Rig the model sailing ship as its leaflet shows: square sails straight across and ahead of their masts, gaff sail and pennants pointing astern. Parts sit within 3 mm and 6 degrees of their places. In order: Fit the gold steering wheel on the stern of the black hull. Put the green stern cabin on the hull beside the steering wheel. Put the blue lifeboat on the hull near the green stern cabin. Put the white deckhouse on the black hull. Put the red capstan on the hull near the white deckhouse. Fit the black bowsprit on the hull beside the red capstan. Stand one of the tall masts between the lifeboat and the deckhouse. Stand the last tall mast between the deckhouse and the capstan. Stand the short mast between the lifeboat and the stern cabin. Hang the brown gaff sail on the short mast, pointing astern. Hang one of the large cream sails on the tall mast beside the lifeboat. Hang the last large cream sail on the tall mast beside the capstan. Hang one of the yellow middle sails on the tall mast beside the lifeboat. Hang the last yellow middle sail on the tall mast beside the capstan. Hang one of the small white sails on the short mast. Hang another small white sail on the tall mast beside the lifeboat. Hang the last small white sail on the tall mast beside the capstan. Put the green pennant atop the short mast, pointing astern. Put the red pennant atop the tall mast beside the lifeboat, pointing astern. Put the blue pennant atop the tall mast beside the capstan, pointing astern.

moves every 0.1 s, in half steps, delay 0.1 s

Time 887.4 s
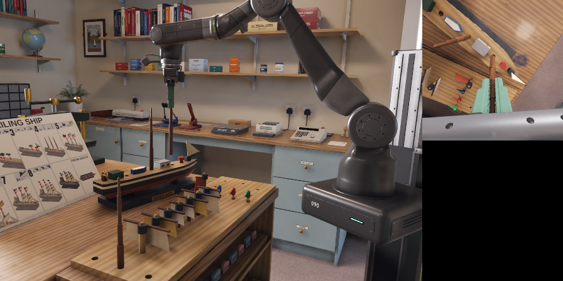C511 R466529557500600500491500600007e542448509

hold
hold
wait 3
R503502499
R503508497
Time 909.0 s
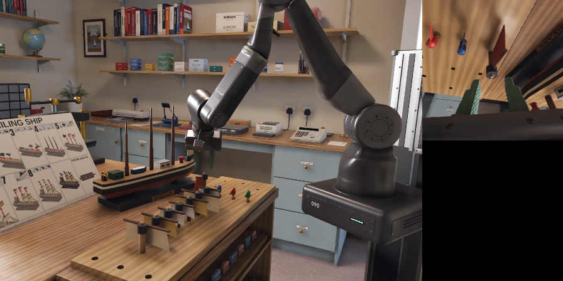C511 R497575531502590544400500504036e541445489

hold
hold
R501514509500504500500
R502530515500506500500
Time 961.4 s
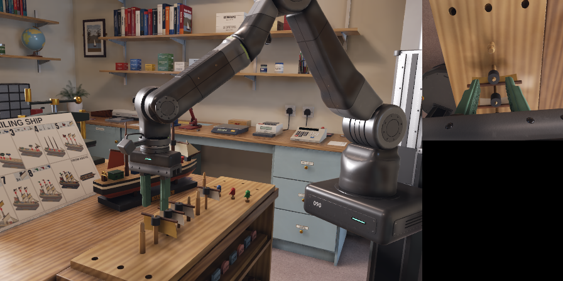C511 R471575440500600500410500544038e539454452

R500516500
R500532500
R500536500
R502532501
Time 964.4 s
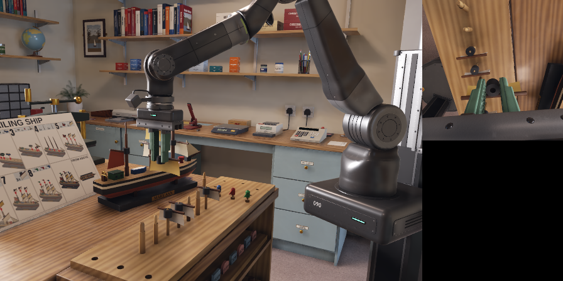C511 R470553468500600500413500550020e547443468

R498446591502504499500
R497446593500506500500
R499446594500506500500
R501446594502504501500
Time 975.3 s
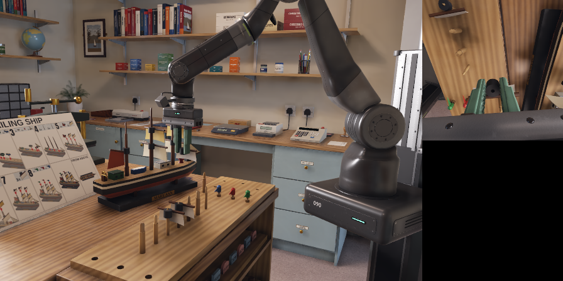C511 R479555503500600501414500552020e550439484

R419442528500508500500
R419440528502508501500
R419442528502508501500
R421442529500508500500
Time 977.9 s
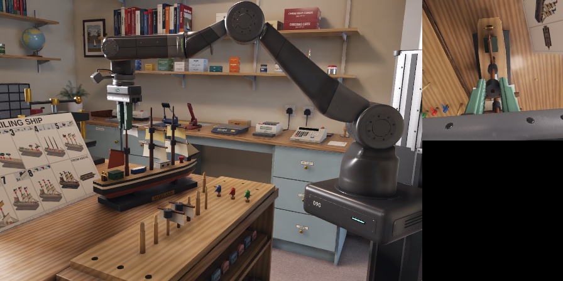C511 R435543518501600502423500564020e522466492

R502510499
R504508499
hold
R502500501
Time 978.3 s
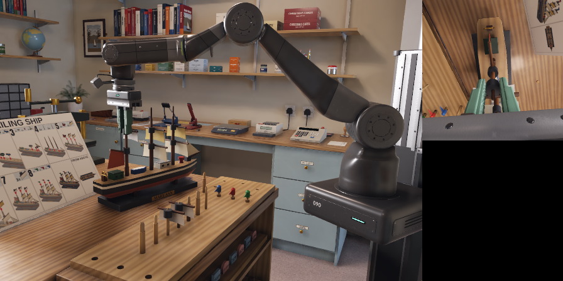C511 R435546518501600502423500564020e522467492

hold
hold
hold
R504498499500500500515
hold
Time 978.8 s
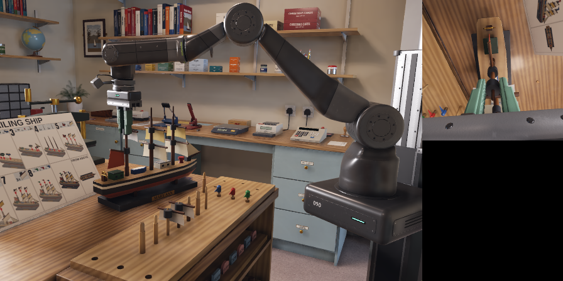C511 R435546518501600502423500564020e522467492

hold
hold
R502494499
R502480499
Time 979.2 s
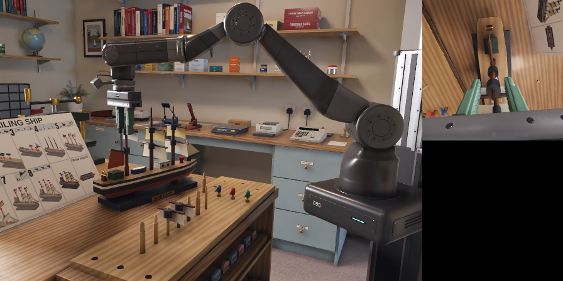C511 R436546518501600502423500564035e522467492

R502464499
R502450499
R505440497500500500503
R514430488500498500500
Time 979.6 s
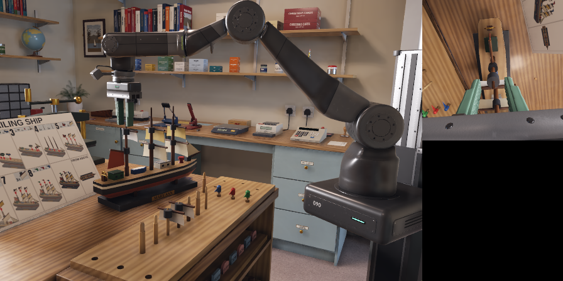C511 R435538518501600502423500564035e523465492

R527432471500494500500
R546466449500492500500
R560510432498492499500
R563540427498494499500
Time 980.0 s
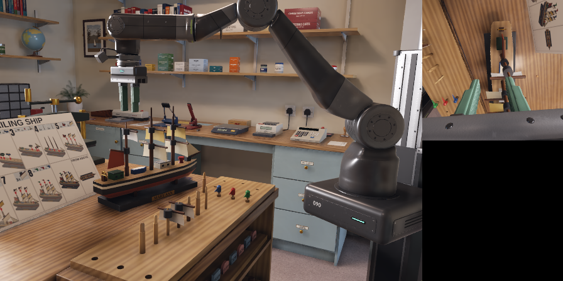C511 R442529510501600502420500560038e529457488

R561552428500494500500
R560556430500492500500
R560556432499492502500
R562556433499492502500
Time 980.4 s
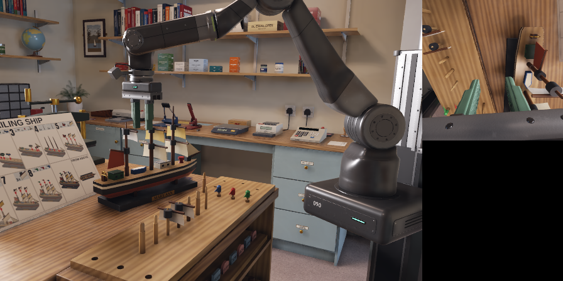C511 R455540495501600501417500556038e539448481

R562556433498492499500
R560558432498492499500
R558558432500494500500
R560558432500494500500
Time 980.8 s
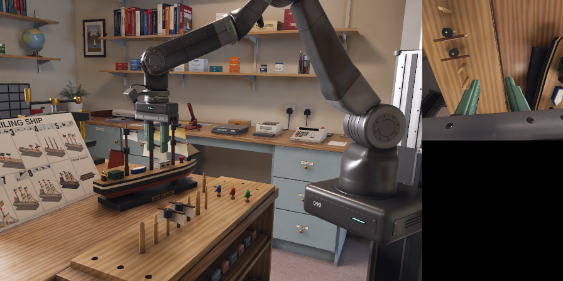C511 R467553480500600501414500551038e544444475

R557558435498492499500
R550556444498492501500
R543556452499494502500
R534550464500496500500
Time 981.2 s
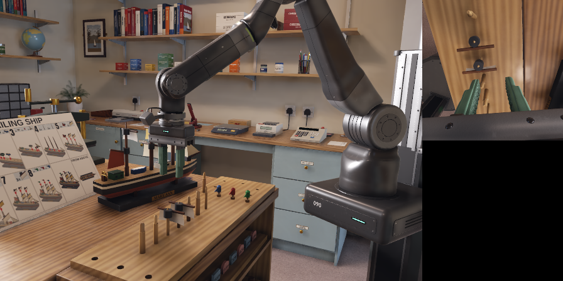C511 R478566467500600500412500547038e546443468

R522544475500496500500
R513534485
R508524494
R505512497
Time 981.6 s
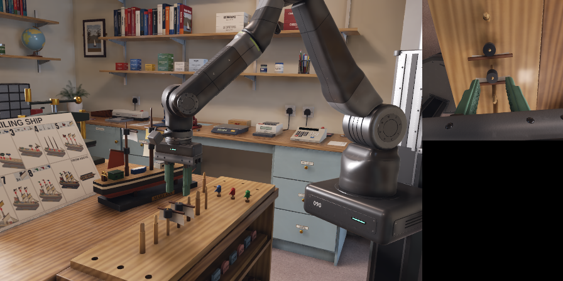C511 R482575462500600501411500545038e544446464

hold
hold
hold
R500516500
R499532502
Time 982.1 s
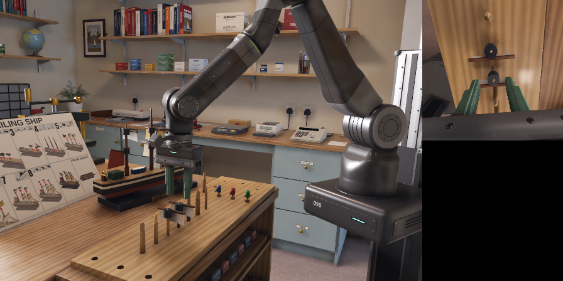C511 R482576462500600500411500545038e543447463

R501538502
R502530501
R502520499
R502510499
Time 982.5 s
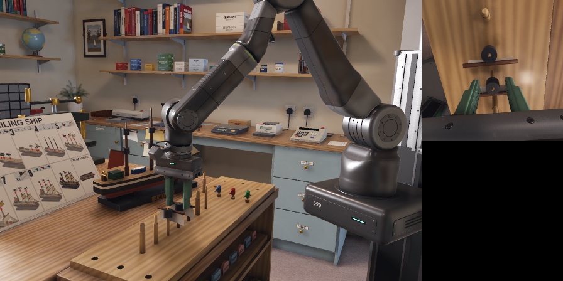C511 R482583462500600500411500545038e539451462

hold
hold
R502498501498498499474
hold
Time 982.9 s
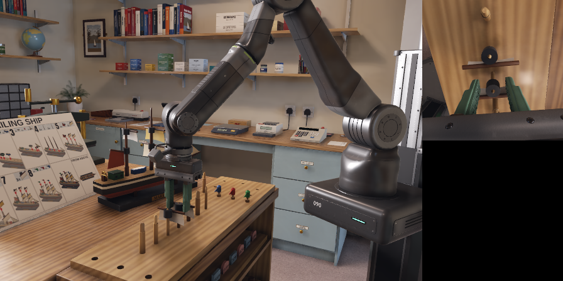C511 R482584462500600500410500544038e538452462

R502500501500500500500
hold
hold
hold
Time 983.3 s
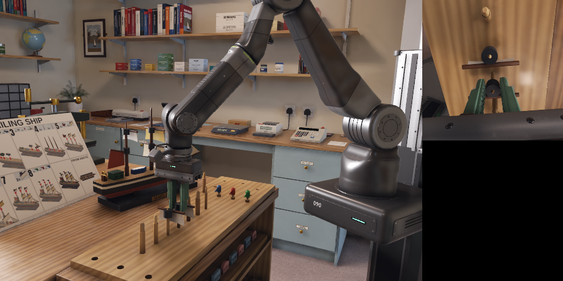C511 R482585462500600500410500544020e538452462

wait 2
R502488501
R502476501
R502470501
R502468501
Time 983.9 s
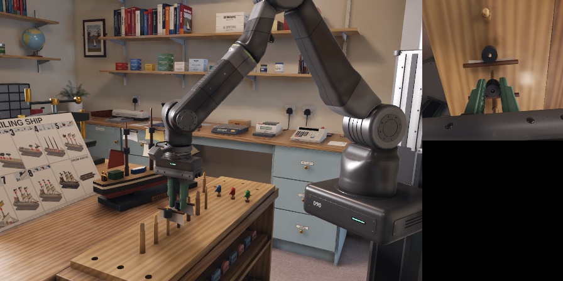C511 R482582462500600500410500544020e539450462

R502458501500502500500
R501444504
R495428515500504500500
R489418530500504500500
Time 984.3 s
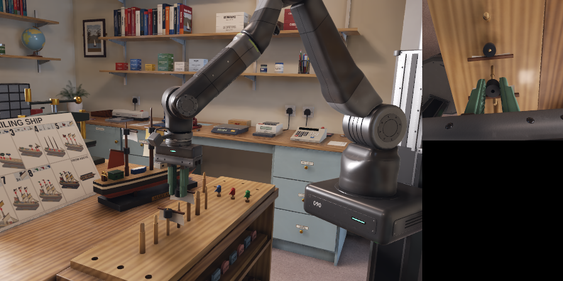C511 R482573463500600500411500545020e544446464

R484416547500506500500
R478418560501506498500
R473424571502506499500
R469432576502506501500
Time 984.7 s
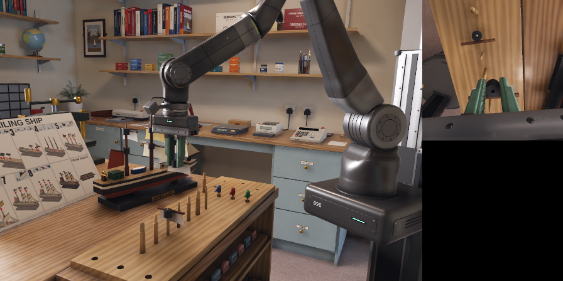C511 R477554474500600500413501549020e551439473

R470438581502506501500
R469438583500506500500
R469438585500506500500
R469438585502508501500
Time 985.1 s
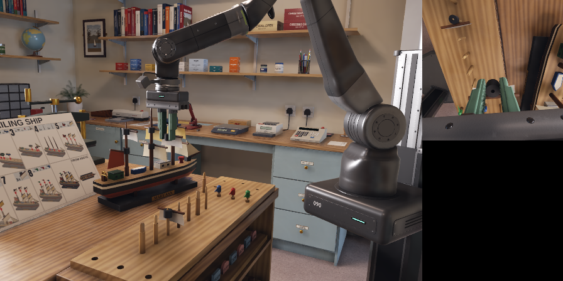C511 R471542489500600500415500552020e551439479

R467440582502508501500
R468440580501506498500
R469440583501506498500
R469440583502506501500
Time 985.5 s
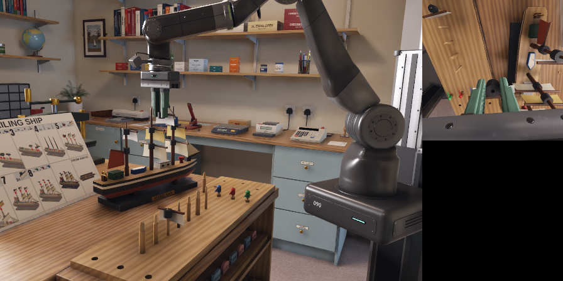C511 R464529507501600500417501557020e548441486

R469442583502506501500
R469448585502506501500
R469468583500506500500
R472490573500506500500
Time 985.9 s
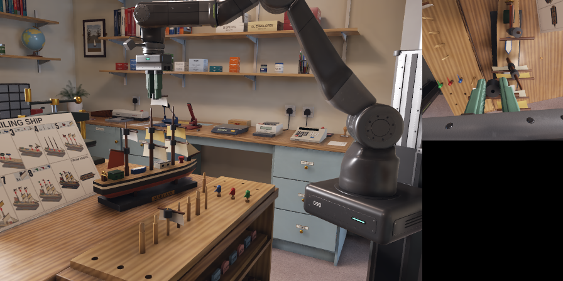C511 R456517525501600501420500560020e542446494

R481518551
R490536526502502501500
R499536510502502501500
R503526503
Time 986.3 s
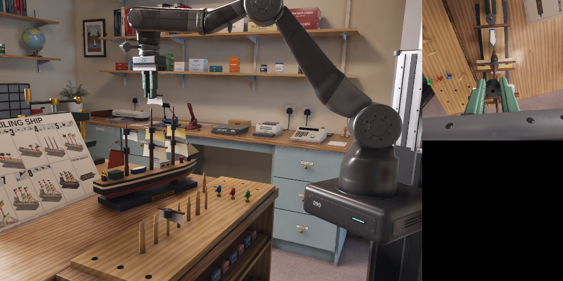C511 R451520537502600501422501563020e536453500

R504512501
R502502499
hold
hold
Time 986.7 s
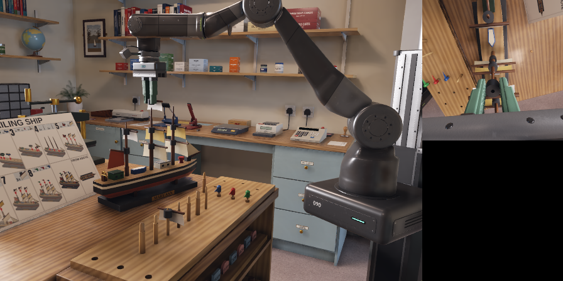C511 R451524537502600501422500563020e535453500

hold
hold
hold
R504498499
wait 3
R504504499
R504512501
R504516501
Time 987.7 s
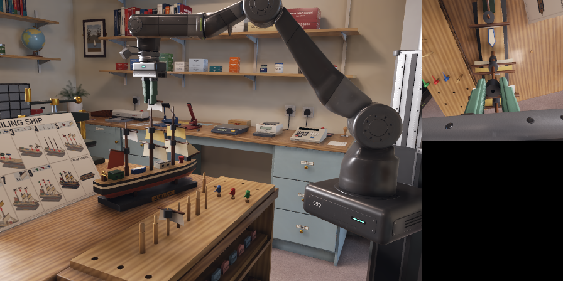C511 R451524537502600501422500563020e535453500

R502518499
R502524499
R502532499
R502532499
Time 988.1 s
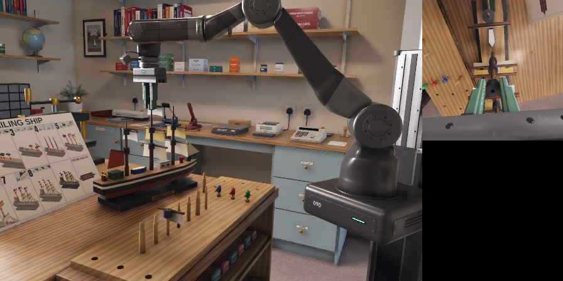C511 R451529537502600501422500563020e535454500

R502524499
R502518499
R502512499
hold
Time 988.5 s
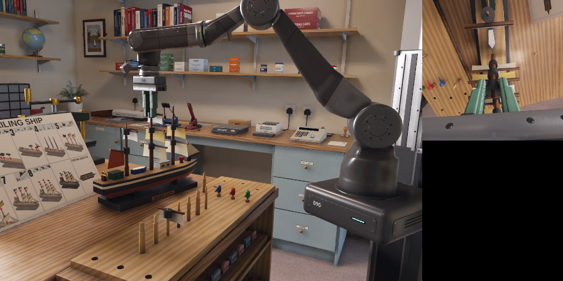C511 R451535537502600501422501563020e533455501

hold
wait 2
R502498499499500502515
hold
hold
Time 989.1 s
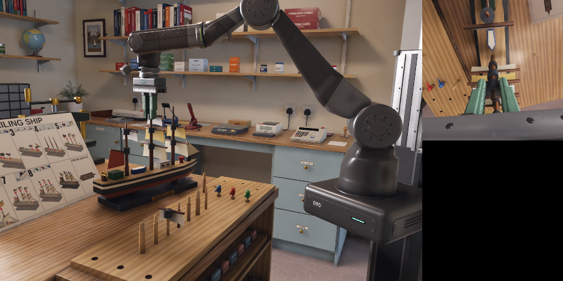C511 R451536537501600501422500563020e533455501

R504498501
hold
hold
R502494499
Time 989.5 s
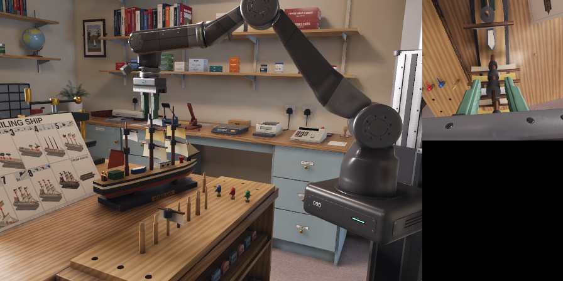C511 R451536537501600501422500563035e534455501

R502482499
R502466499
R502450499
R504442495500500500503
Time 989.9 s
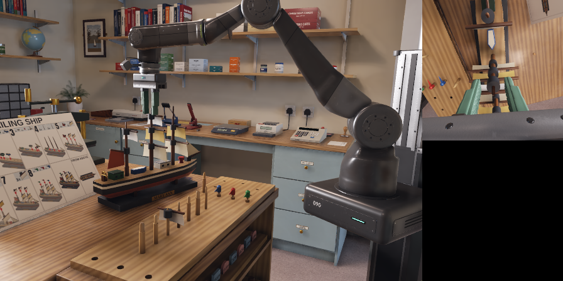C511 R451531537501600501422500563035e534454501

R512448472
R521464444500496500500
R526488418500494500500
R530512407500494500500
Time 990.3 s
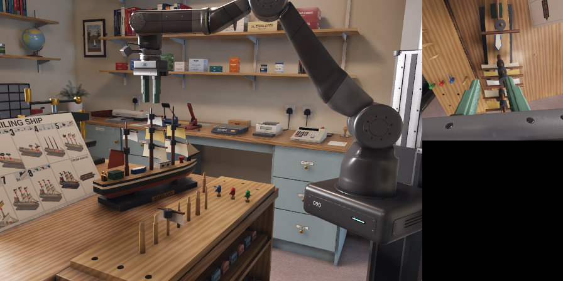C511 R454522529501600501421500562038e538450497

R531528403500494500500
R530532405500494500500
R530534407498494499500
R532534405498494499500
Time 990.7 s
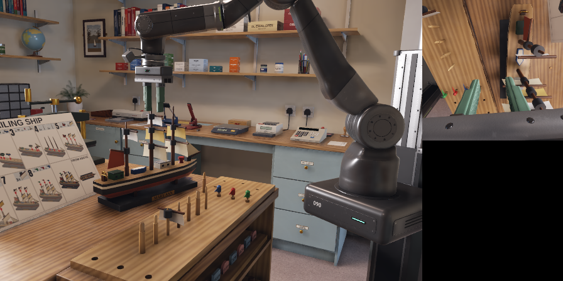C511 R460528509501600501419500558038e545443488

R532534405499494502500
R530534405499494502500
R530534407498494499500
R530534407498494499500
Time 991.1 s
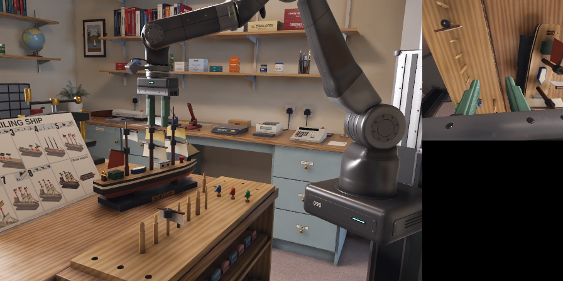C511 R466536488500600501416500554038e549440479

R532534405500494500500
R532536407499494502500
R529544410498494501500
R526556418498494499500
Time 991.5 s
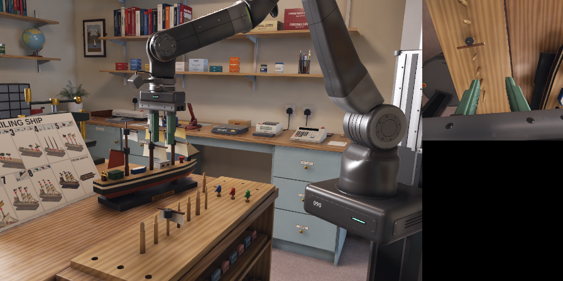C511 R472544468500600501414500551038e552439471

R523568430500494500500
R520578441500494500500
R514578458498496501500
R510574474498496501500
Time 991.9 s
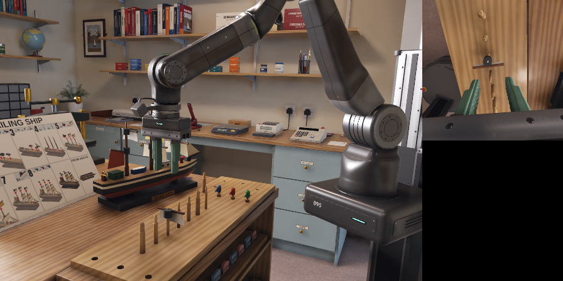C511 R476562453500600501412500547038e547444461

R508562488
R504552493500496500500
R503538497
R502526499
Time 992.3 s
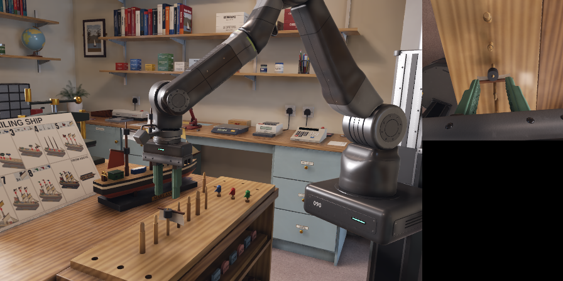C511 R477573451500600500411500545038e543448458

R502510499
hold
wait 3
R502500501
R501500502
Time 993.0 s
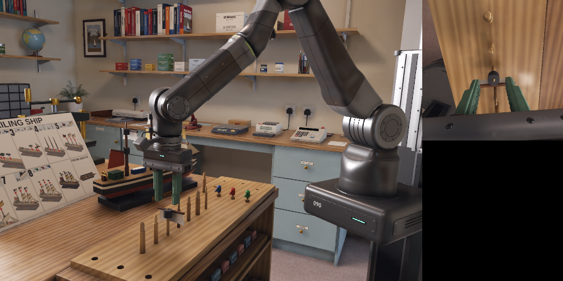C511 R477575451500600500410500545038e541450458

hold
hold
hold
R500516500
R500532500
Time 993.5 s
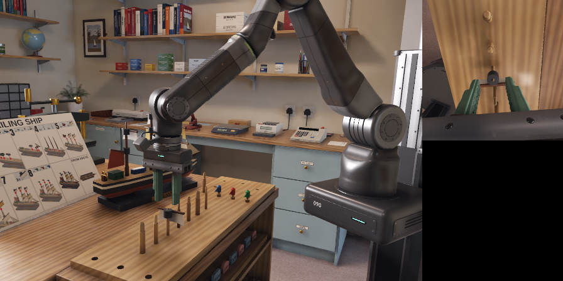C511 R477576451500600500410500545038e541450458

R502538501
R502532501
R502520501
R502508501
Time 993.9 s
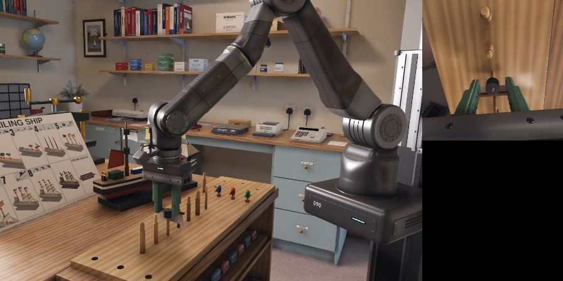C511 R476584451500600500410500545038e537454456

R502502501
hold
R502500501500500500474
hold
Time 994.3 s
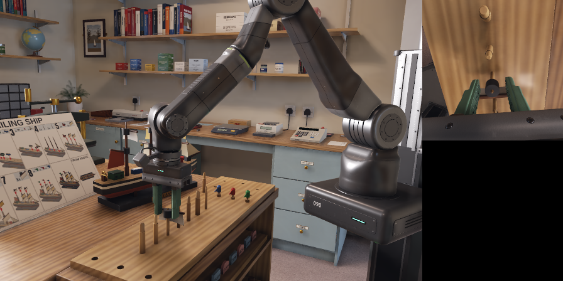C511 R476584451500600500410500545038e536455456

hold
hold
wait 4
R502488501
R502476501
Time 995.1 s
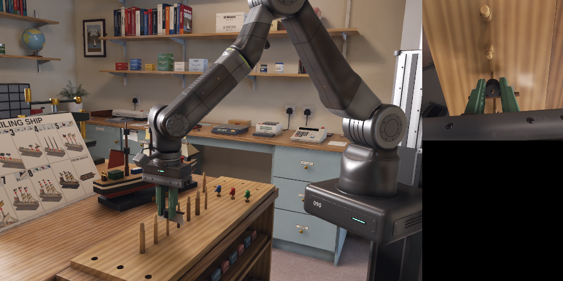C511 R476585451500600500410500545020e536455456

R502470501
R502466501
R502456501
R501442502500502500500
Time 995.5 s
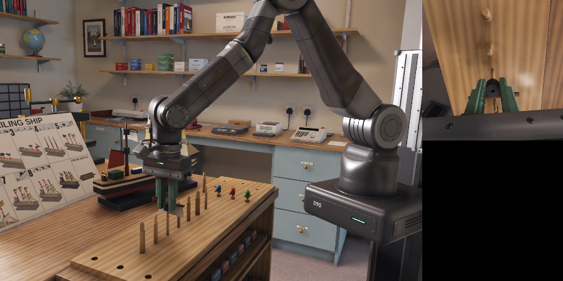C511 R476578451500600500410500545020e540451458

R501424511500504500500
R500412521500504500500
R499406537500504500500
R499408554500506500500
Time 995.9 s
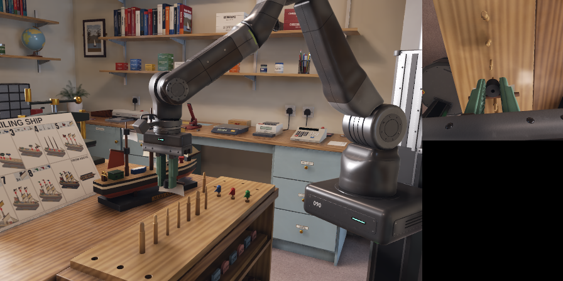C511 R476561455500600500412500547020e549443463

R497418568500506500500
R495428580501506498500
R494438590502506499500
R492448596
